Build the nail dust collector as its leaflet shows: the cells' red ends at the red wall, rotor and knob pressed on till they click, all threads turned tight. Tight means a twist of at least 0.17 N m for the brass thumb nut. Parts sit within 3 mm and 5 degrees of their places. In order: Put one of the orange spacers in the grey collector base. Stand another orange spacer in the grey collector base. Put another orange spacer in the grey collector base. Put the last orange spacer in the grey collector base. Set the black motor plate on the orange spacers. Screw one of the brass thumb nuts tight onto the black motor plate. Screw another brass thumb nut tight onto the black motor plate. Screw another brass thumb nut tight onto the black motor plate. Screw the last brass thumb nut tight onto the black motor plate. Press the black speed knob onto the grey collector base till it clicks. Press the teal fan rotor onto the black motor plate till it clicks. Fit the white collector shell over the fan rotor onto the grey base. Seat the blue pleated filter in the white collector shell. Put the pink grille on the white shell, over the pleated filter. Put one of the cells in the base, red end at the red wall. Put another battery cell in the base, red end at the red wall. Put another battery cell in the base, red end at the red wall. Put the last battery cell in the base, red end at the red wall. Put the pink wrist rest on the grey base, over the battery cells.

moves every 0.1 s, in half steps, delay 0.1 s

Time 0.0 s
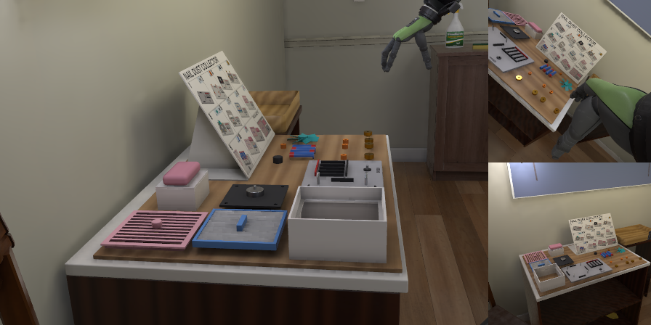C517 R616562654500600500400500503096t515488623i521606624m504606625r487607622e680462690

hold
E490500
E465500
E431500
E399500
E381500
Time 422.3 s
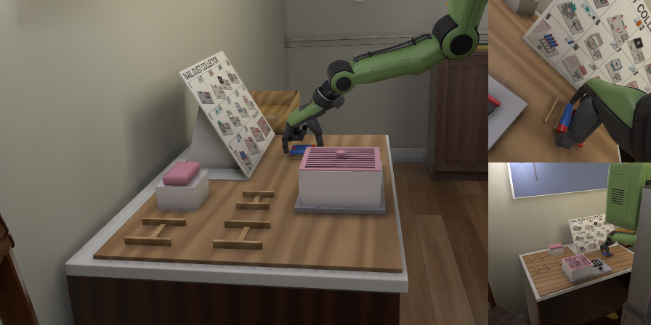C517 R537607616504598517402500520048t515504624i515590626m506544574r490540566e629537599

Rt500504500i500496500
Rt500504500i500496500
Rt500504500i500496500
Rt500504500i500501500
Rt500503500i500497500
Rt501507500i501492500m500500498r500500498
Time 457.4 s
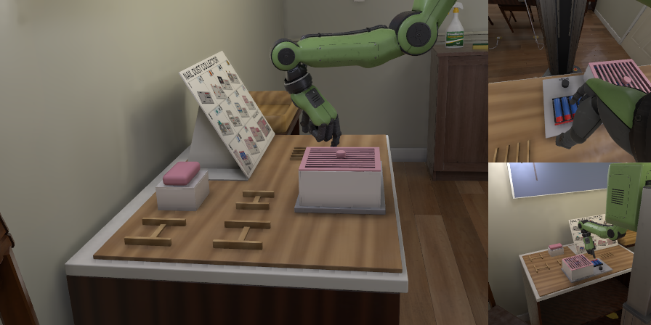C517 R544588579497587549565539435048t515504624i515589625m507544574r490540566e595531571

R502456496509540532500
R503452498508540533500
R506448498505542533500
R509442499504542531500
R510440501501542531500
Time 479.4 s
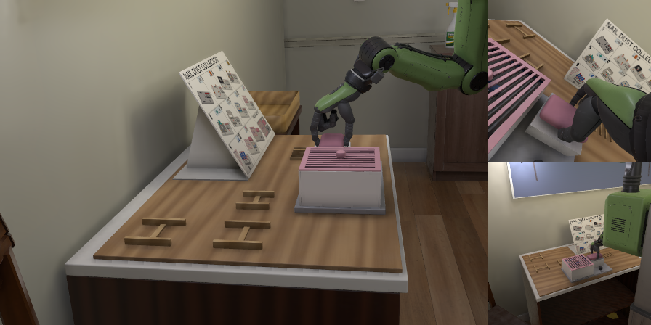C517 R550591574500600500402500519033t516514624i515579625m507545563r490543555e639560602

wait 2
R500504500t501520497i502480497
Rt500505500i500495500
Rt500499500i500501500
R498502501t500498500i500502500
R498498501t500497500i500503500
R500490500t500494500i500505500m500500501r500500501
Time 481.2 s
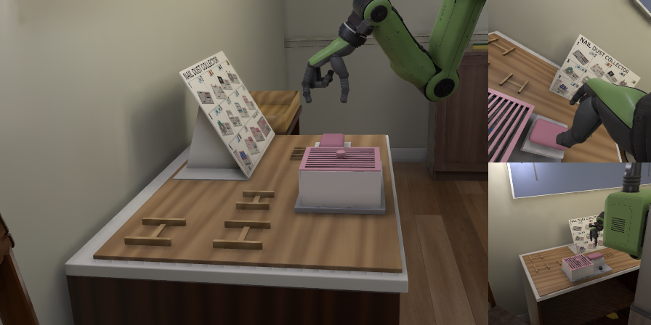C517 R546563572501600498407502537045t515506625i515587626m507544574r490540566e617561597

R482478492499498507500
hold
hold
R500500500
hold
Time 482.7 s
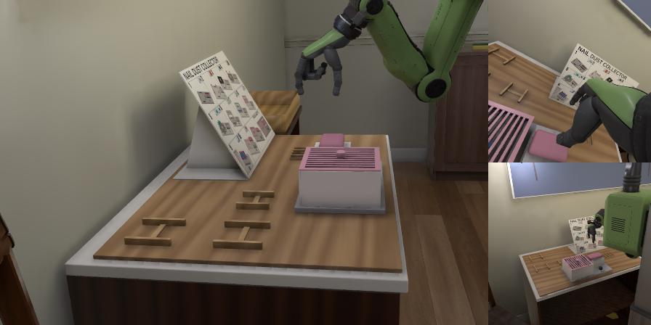C517 R543559571497600497407499536045t515506625i515587626m507544574r490540566e612561595

done
